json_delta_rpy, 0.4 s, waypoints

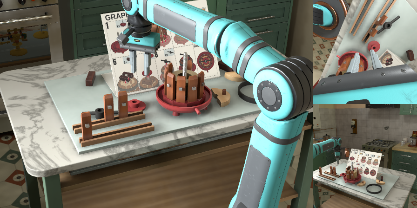R 521 10 183, 0 0 -100, 83 56 0, 32. Camera -651 797 914, 69 -50 -52, -58 -81 1

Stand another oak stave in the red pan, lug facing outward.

{"arm": {"position": {"x": -17.2, "y": 122.6, "z": -4.5}, "rotation": {"roll": 0.1, "pitch": 0.4, "yaw": -27.4}}}
